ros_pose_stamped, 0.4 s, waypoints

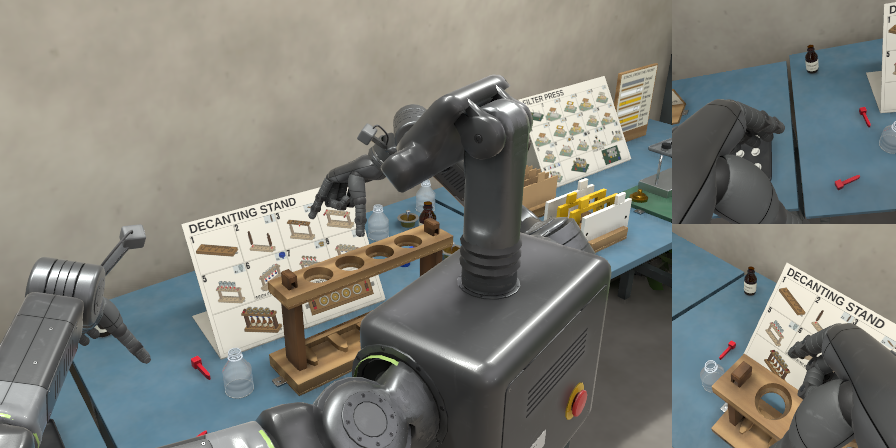R 440 -229 347, 0 42 -91, 100 0 0, 71, tips 15 -12 123, 15 105 124, 7 44 75, -10 40 66, -21 39 60. L 438 230 348, 0 -42 -91, -100 -1 0, 96, tips 15 9 124, 21 -103 125, 4 -103 126, -13 -104 122, -27 -100 105. Base. Camera -323 587 910, 61 -65 -45, -74 -67 -4
right_pose: {position: {x: 0.4404, y: -0.2288, z: 0.3469}, orientation: {x: -0.690, y: -0.691, z: -0.152, w: 0.153}}
right_gripper: {position: 0.0714}
right_thumb: {thumb_x: 0.0151, thumb_y: -0.0120, thumb_z: 0.1228}
right_index: {index_x: 0.0153, index_y: 0.1053, index_z: 0.1238}
right_middle: {middle_x: 0.0066, middle_y: 0.0436, middle_z: 0.0748}
right_ring: {ring_x: -0.0101, ring_y: 0.0401, ring_z: 0.0662}
right_little: {little_x: -0.0209, little_y: 0.0386, little_z: 0.0602}
left_pose: {position: {x: 0.4376, y: 0.2304, z: 0.3477}, orientation: {x: 0.693, y: -0.688, z: 0.153, w: 0.154}}
left_gripper: {position: 0.0960}
left_thumb: {thumb_x: 0.0155, thumb_y: 0.0095, thumb_z: 0.1239}
left_index: {index_x: 0.0209, index_y: -0.1031, index_z: 0.1251}
left_middle: {middle_x: 0.0037, middle_y: -0.1031, middle_z: 0.1257}
left_ring: {ring_x: -0.0125, ring_y: -0.1039, ring_z: 0.1220}
left_little: {little_x: -0.0271, little_y: -0.1000, little_z: 0.1046}
base: {forward: 0.0000, left: 0.0000, turn_left: 0.000}

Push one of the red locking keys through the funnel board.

right_pose: {position: {x: 0.4565, y: -0.1503, z: 0.3474}, orientation: {x: -0.692, y: -0.702, z: -0.120, w: 0.121}}
right_gripper: {position: 0.0413}
right_thumb: {thumb_x: 0.0152, thumb_y: 0.0112, thumb_z: 0.1245}
right_index: {index_x: 0.0154, index_y: 0.0864, index_z: 0.1257}
right_middle: {middle_x: 0.0062, middle_y: 0.0432, middle_z: 0.0746}
right_ring: {ring_x: -0.0105, ring_y: 0.0400, ring_z: 0.0668}
right_little: {little_x: -0.0214, little_y: 0.0385, little_z: 0.0607}
left_pose: {position: {x: 0.4380, y: 0.2306, z: 0.3476}, orientation: {x: 0.693, y: -0.688, z: 0.153, w: 0.153}}
left_thumb: {thumb_x: 0.0154, thumb_y: 0.0096, thumb_z: 0.1242}
left_index: {index_x: 0.0207, index_y: -0.1027, index_z: 0.1257}
left_middle: {middle_x: 0.0037, middle_y: -0.1032, middle_z: 0.1257}
left_ring: {ring_x: -0.0125, ring_y: -0.1040, ring_z: 0.1219}
left_little: {little_x: -0.0277, little_y: -0.1021, little_z: 0.1035}
